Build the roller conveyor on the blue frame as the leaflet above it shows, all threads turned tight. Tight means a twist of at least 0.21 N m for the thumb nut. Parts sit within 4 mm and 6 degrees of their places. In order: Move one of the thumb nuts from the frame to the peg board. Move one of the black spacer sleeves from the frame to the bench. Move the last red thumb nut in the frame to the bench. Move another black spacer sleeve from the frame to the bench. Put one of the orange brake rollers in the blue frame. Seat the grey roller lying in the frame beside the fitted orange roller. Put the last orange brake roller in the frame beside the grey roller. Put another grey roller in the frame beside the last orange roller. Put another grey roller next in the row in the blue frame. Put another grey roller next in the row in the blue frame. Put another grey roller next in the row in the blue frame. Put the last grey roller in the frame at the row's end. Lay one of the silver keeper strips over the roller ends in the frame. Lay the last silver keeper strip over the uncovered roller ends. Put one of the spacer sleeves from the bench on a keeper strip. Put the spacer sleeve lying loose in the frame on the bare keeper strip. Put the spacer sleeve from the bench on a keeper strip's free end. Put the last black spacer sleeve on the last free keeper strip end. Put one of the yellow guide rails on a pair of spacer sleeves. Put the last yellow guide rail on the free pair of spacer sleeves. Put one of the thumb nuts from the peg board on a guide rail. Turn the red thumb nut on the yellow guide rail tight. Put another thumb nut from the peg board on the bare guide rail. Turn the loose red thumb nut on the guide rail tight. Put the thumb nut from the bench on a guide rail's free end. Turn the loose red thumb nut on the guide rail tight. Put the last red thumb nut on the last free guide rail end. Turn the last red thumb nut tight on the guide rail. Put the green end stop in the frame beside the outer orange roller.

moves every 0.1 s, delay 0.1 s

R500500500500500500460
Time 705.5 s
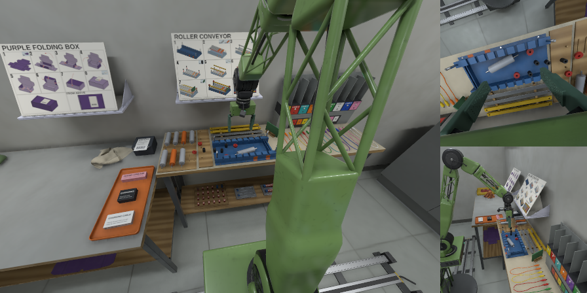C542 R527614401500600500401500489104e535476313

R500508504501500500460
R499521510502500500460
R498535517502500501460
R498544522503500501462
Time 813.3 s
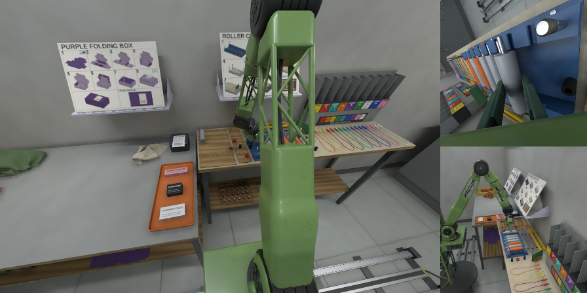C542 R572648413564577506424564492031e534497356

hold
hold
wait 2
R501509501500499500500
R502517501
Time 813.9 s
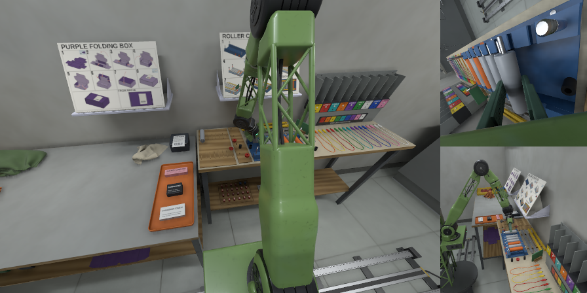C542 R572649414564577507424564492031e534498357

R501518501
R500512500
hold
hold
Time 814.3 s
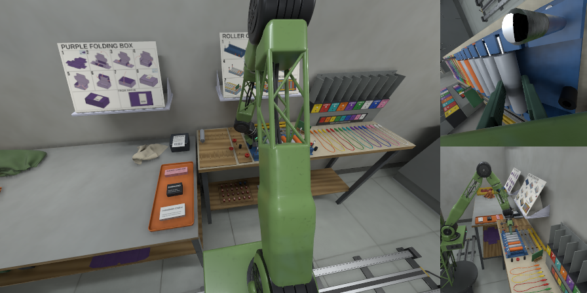C542 R572655414564577507424564491031e534501362

R500500500
hold
R500500500500500500511
hold
hold
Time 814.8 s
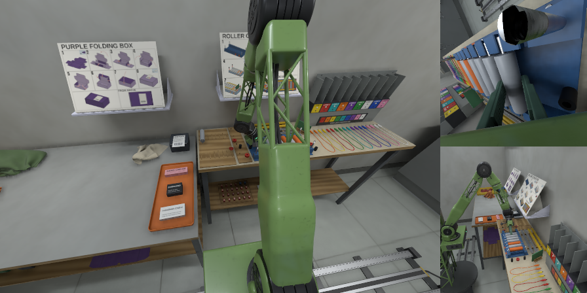C542 R572655414564577507424564491035e534501362

hold
R499499500
R494492499
R487484495500500501500
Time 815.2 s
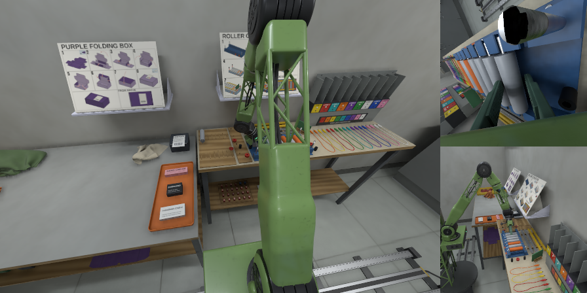C542 R572655414564577507424564491042e534500361

R478484482500500504500
R470490473499500506500
R458496478499500508500
R448499488498500510500
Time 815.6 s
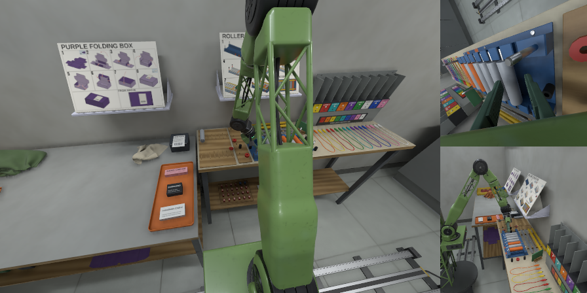C542 R560649406559581507420559491042e528494351

R443499498498500511500
R442499503499501510500
R442500505499501510500
R442499506498500510500
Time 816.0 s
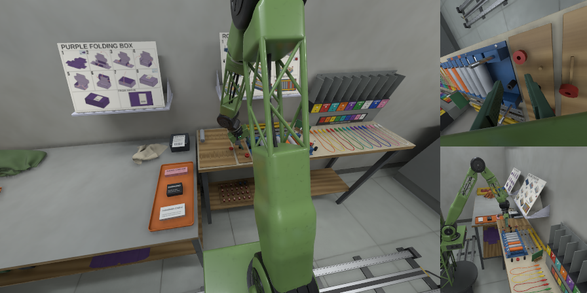C542 R536649406547588505412547491042e519492346

R442499505498500510500
R441499506499500510500
R442499506499500510500
R442499506498500510500
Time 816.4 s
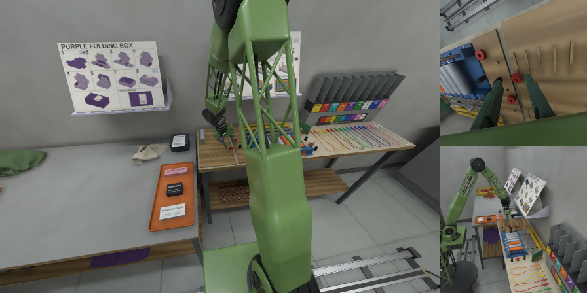C542 R511648409534594504406534490042e510493345

R443499511498500511500
R445499517499500511500
R452499528499500511500
R459500538498500511500
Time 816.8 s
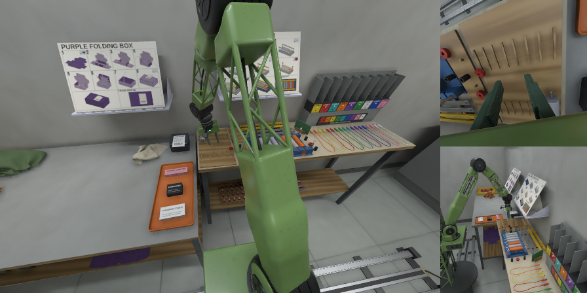C542 R486647417518598502402518490042e503496348

R469500544499500511500
R477500544499500510500
R483500538499500508500
R487501531500500506500
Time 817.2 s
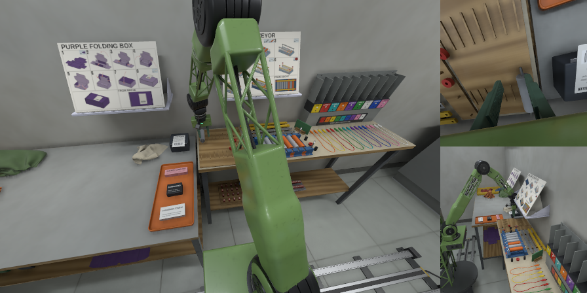C542 R476647433505600500401505490042e502503358

R491500521500500504500
R495500513
R497501507500500501500
R499500502
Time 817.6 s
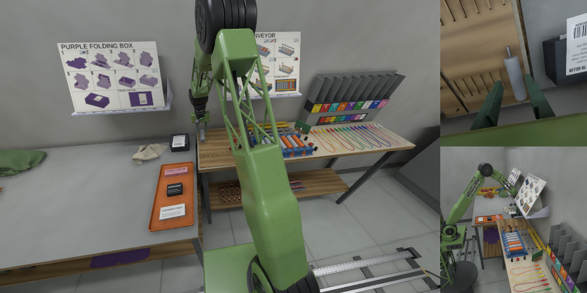C542 R473647441501600500401501490042e502506361

hold
hold
hold
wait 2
R499510501500501500500
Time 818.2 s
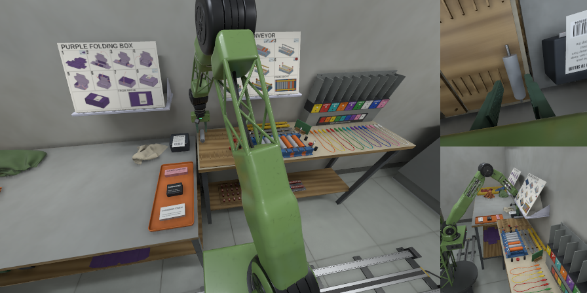C542 R473647442500600500401500490042e502506361

R498521503
R498525503
R500522501
R500516500
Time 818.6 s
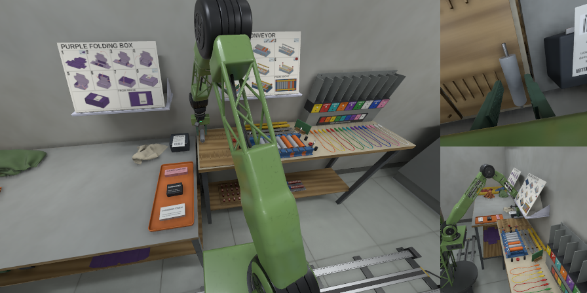C542 R472656443500600500400500491042e500511367

R500511500
hold
R500502500
hold
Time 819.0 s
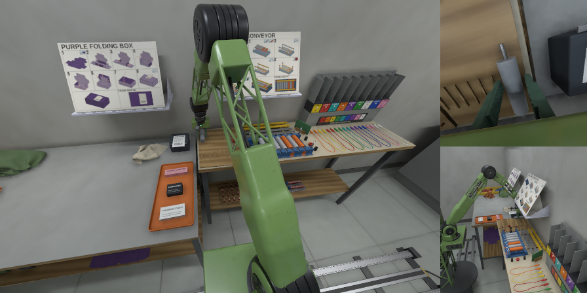C542 R472659443500600500400500490042e500512368

hold
R500500500500500501480
hold
hold
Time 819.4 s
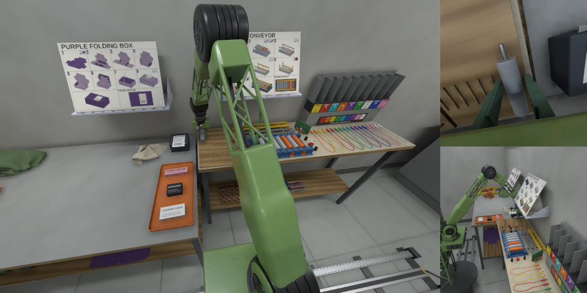C542 R472659443499600500400499490039e500512368

hold
hold
hold
R500498500
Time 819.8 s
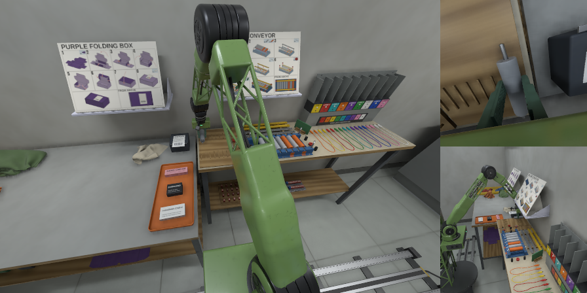C542 R472659443499600500400499491031e500512368

R501489498500500499500
R502479495501500498500
R506475486501500497500
R510475478501500495500
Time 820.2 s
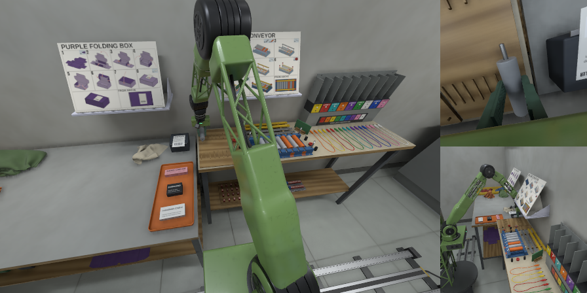C542 R474652440502600501400502491031e501507362

R512476473501500493500
R512476472501500492500
R513477472500500492500
R513477472500500493500
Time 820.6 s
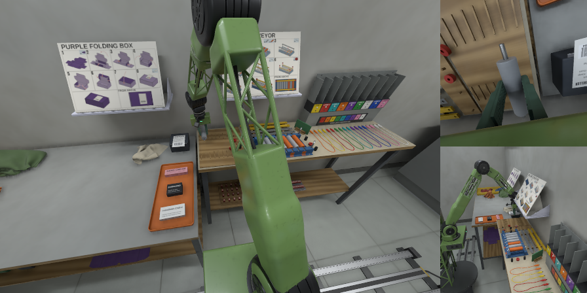C542 R479642428513599502401513491031e502498350

R514478473501500493500
R518478474501500492500
R524480478501500491500
R530483482500500491500
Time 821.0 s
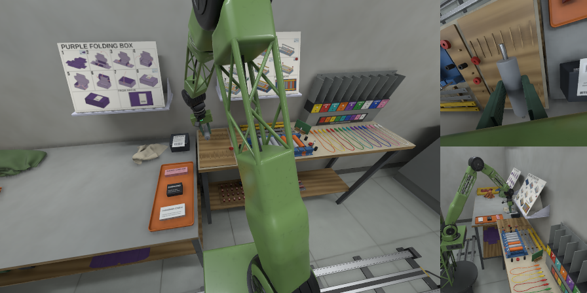C542 R486633416524597503403524491031e505491339

R534488489500500492500
R538492494501500492500
R540495499501500492500
R540496501501500492500
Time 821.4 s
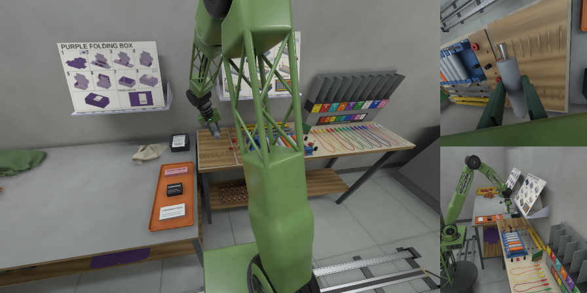C542 R502629413535594504407535491031e510487335

R539497502501500493500
R539497501501500493500
R540497501501500492500
R539497501501500492500
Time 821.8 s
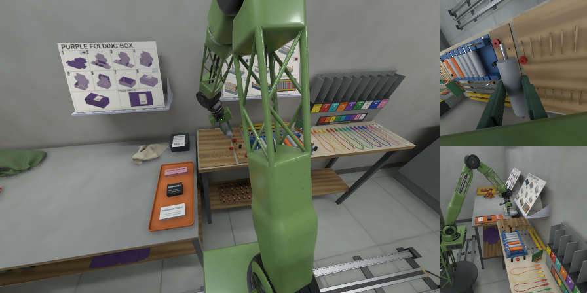C542 R522627413546589505412546491031e515486334

R539496501501500493500
R539496501501500493500
R540497501501500492500
R539498501501500492500
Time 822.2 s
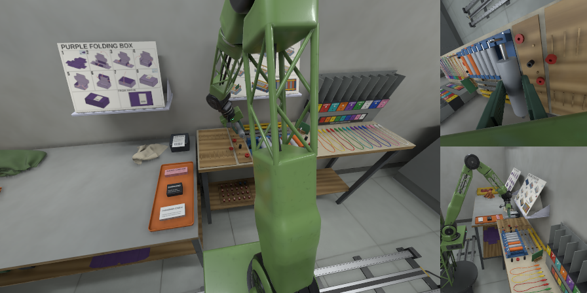C542 R537626413554584506416554492031e521486335

R539500501501500493500
R537505500501500494500
R534513499501499494500
R529521498501499495500
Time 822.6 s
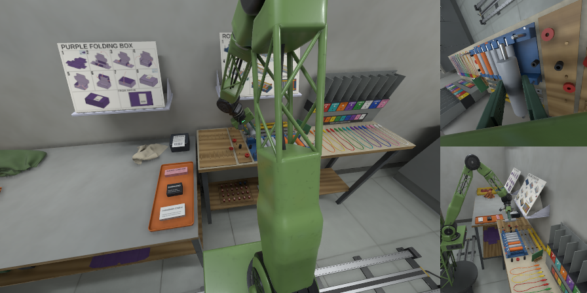C542 R553629412562579507422562492031e526487339

R522528498
R515532497500500499500
R511531497
R508527497
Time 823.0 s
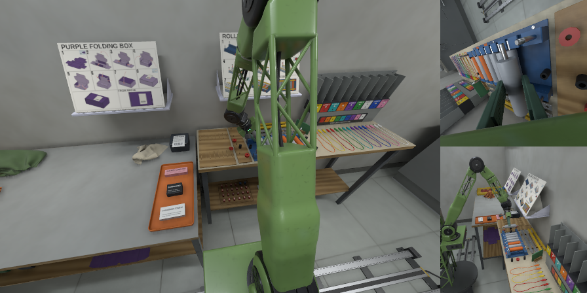C542 R561642411564577507424564492031e528493349

R505520497
R503513498
R502505499
R501501500
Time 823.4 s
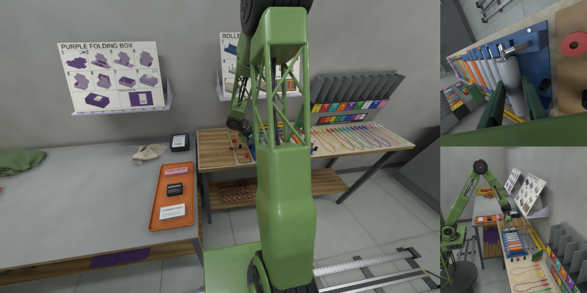C542 R562648410564577507424564492031e528496354

hold
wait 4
R500509501
R501518502
R501519502
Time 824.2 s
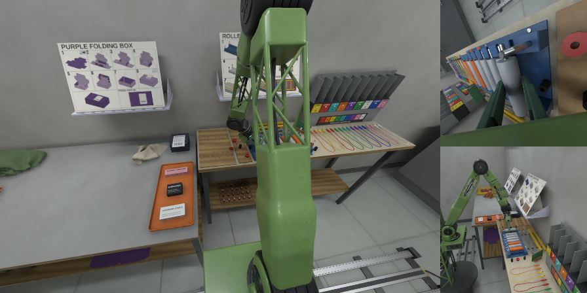C542 R562652410564577507424564492031e528498357

R500512500
R500505499
hold
hold
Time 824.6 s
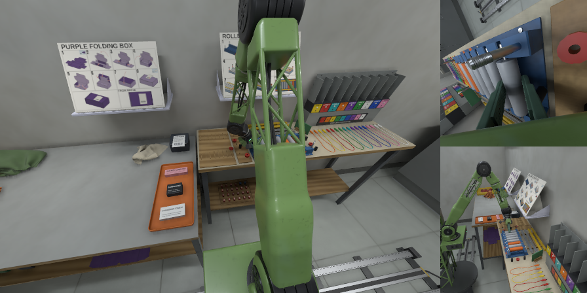C542 R563655410564577507424564492031e528500360

hold
R500500500500500500511
hold
hold
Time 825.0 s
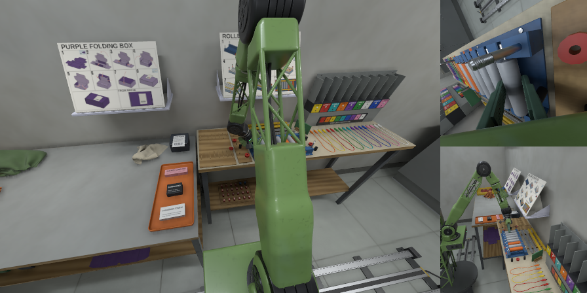C542 R563655410563577507423564492035e528500360

hold
R499499500
R495493499
R490486499
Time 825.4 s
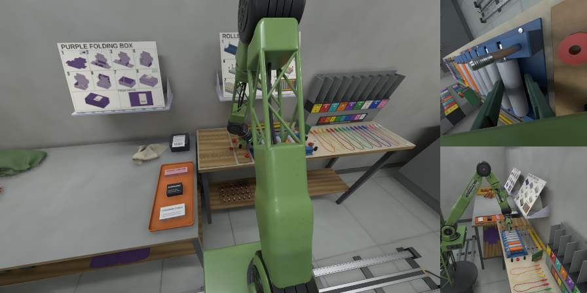C542 R562655410563577507423564492042e527499359

R484480498
R480477498
R478475497
R478477497
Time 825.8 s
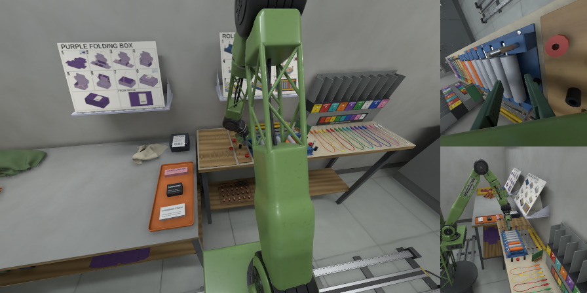C542 R555645410564577507424564492042e524494350

R480481497
R485485498
R490490499
R494494500
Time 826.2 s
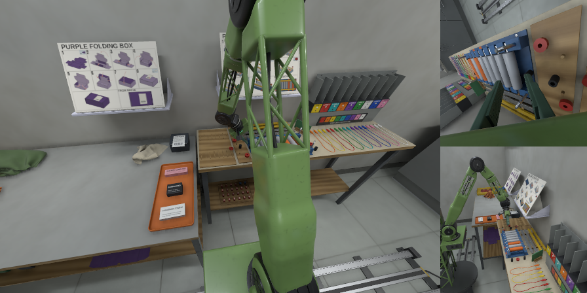C542 R547637409563577507424564492042e520491344

R497496499
hold
hold
hold
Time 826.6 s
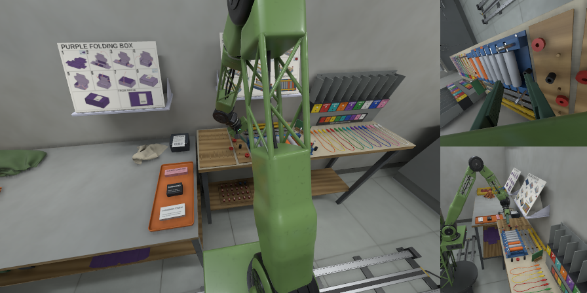C542 R546636408563577507423564492042e520490343

B500497500
B500491500
B500481500
B500471500
B500462500
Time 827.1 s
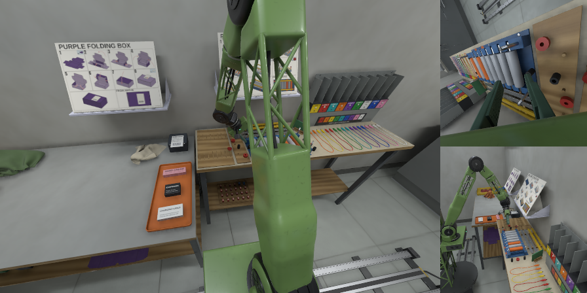C542 R546636408564577507424564492042e522490344

B500455500
B500448500
B500443500
B500439500
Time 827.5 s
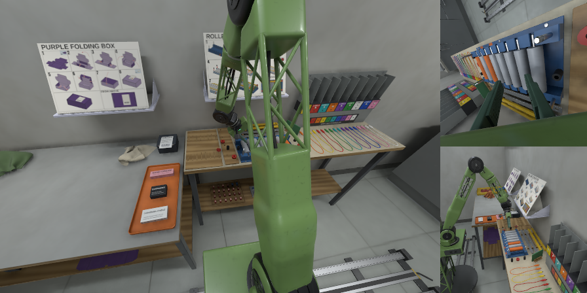C542 R546636408563577507424564492042e523490344

B500437500
B499436500
B499436500
B500439500
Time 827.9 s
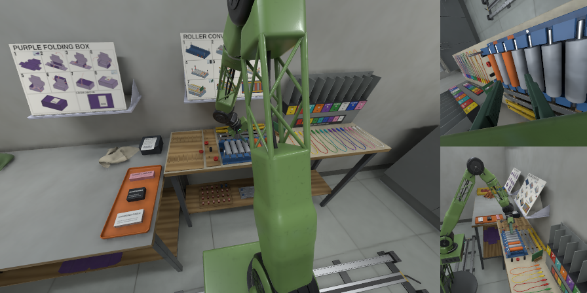C542 R546636408563577507423564492042e524490344

B500443500
B500448500
B500454500
B500462500
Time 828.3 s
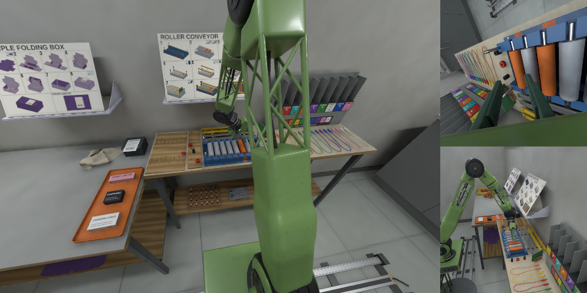C542 R546636408563577507423564492042e522490343

B500471500
B500481500
B500490500
hold
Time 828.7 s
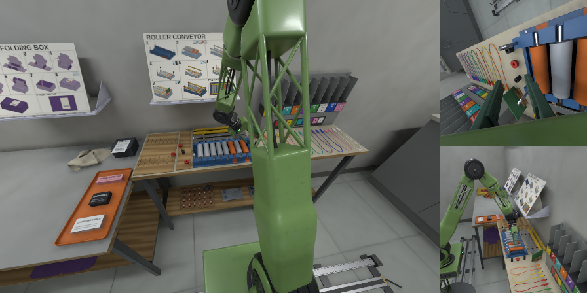C542 R546636408563577507423564492042e520490343

hold
hold
hold
R500500499500501500487
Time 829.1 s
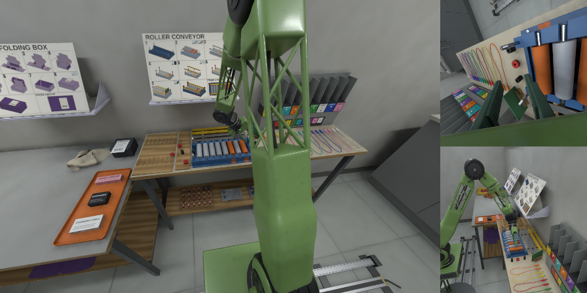C542 R546636408563577507423564492042e520490343

R499500496499504503500
R498499493498507506500
R498498490498511508500
R497498488497514509500
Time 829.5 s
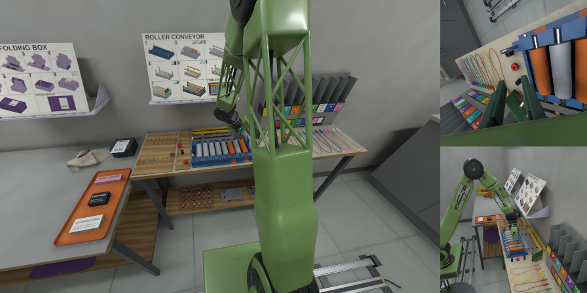C542 R545636405556583498417556501029e522489342

R496498487497515510500
R494498488497515511500
R494499489496515511500
R493499491496515511500
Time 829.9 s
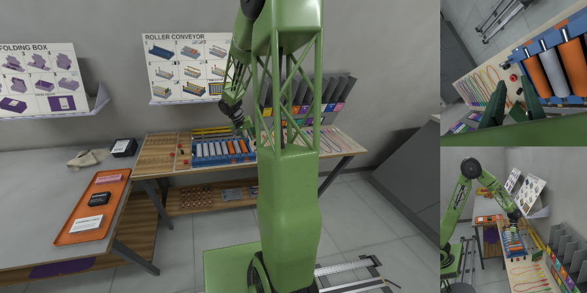C542 R543635401543589484412545516029e527488340

R492499493497515511500
R491499493497515511500
R490499495496515510500
R489499496496515510500
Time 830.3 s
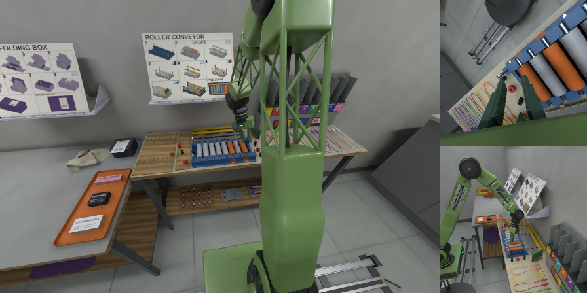C542 R539635398523593473412532534029e532488340

R488500498497515511500
R488499499497515511500
R487499500497515511500
R486500501497515511500
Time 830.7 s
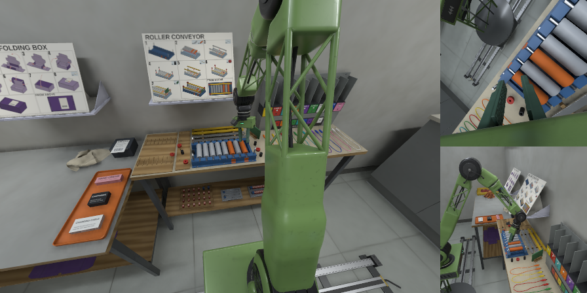C542 R533634397501594467417520553029e536488342

R485500502496515511500
R485499504496515511500
R485499505497515511500
R485499504497515511500
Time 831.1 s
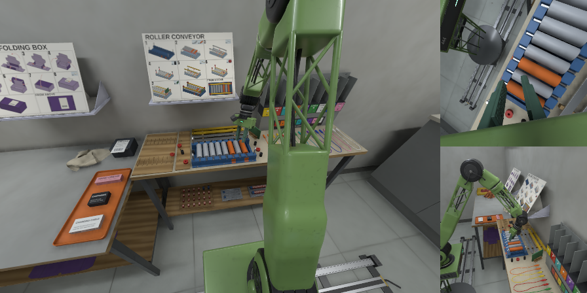C542 R527634399478591465429510569029e540490345

R485500505497515510500
R485499505497515510500
R485498505497515511500
R486498506497515511500
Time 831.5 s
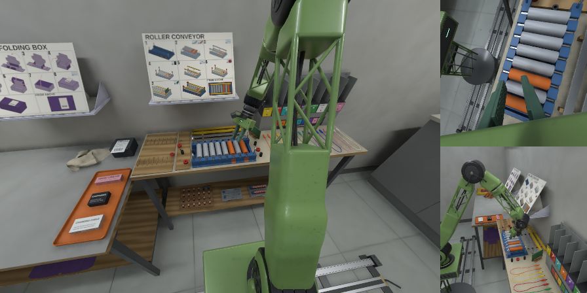C542 R520634402454583469447502585029e544491348

R485499507497515511500
R485499507496515511500
R485500509496515511500
R485501513497515511500
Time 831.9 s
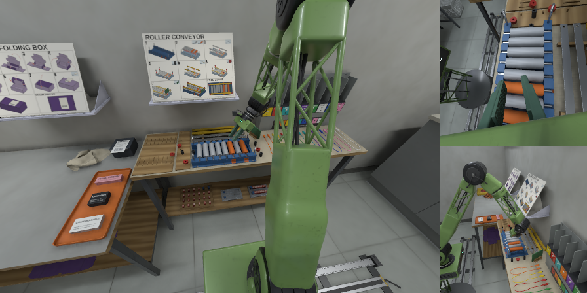C542 R514633405438574476465500594029e548494351

R484503517497515511500
R484507522497515510500
R484515532498512508500
R485520540499508506500
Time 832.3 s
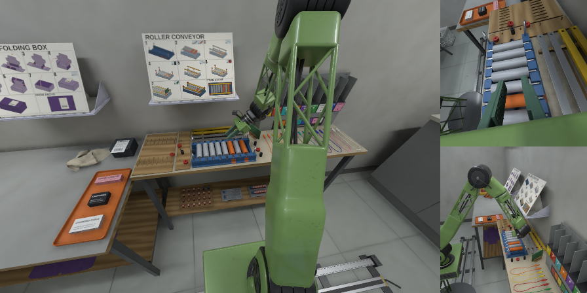C542 R507636415424564488485500599029e550500360

R488524543
R491523539500501501500
R492519532
R494516526
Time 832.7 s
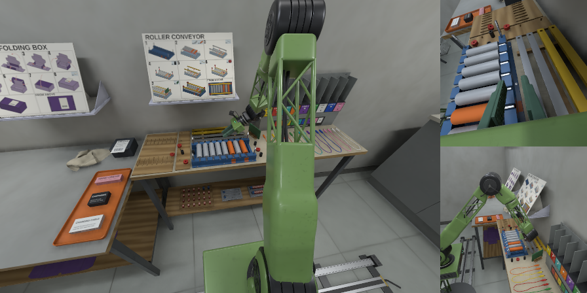C542 R503646432422562490488501599029e548511374

R496510518
R498506511
R499502505
R500501502
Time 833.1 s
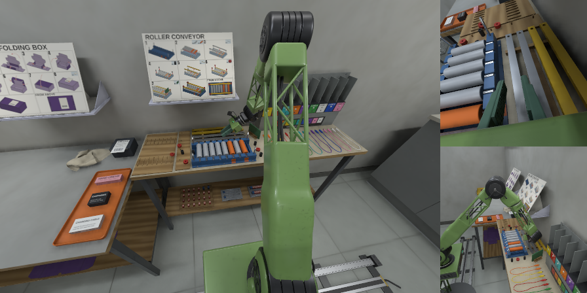C542 R502649438422562490488500599029e548515378

hold
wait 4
R499500500
hold
hold
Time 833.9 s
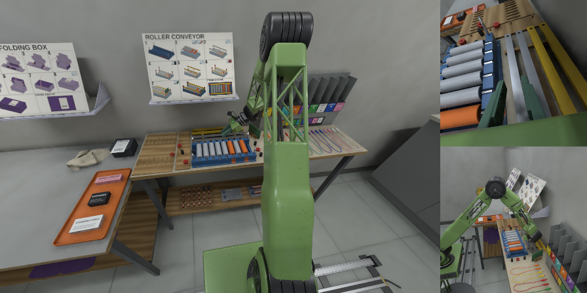C542 R502649438422562491488500599029e548515378

hold
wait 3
R494507499
R488514498500501500500
R486517498
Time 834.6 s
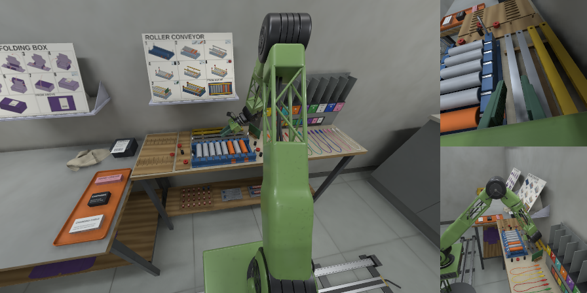C542 R499653437422562491489500599029e546517380

R488514497
R491511498
R494507499
hold
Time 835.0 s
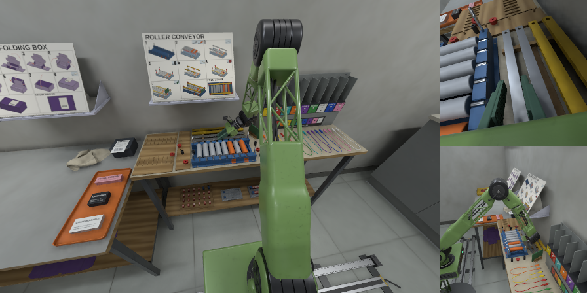C542 R496657437422562491489500599029e543519382

R499501500
hold
hold
R500500500500500500483
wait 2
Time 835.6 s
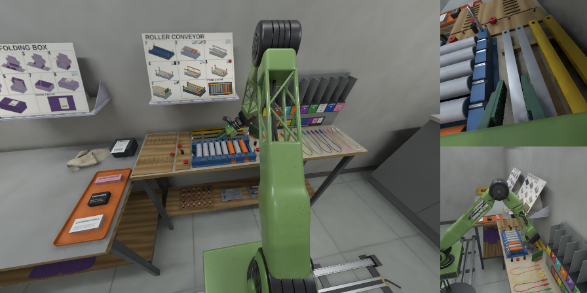C542 R495657437422562491489500599023e543519383

hold
hold
hold
R500494500
